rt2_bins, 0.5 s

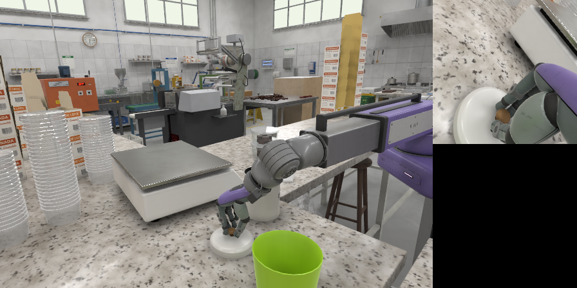R 699 343 943, 0 0 -100, 87 -50 0, 13, tips 15 34 122, 21 61 123, 4 61 123, -12 56 120, -28 58 108. Camera 683 921 1326, 8 -96 -26, -100 -7 -3

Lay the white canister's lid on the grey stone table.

0 128 128 128 128 128 128 1 128 75 131 130 179 121 127 173 126 126 161 127 123 148 127
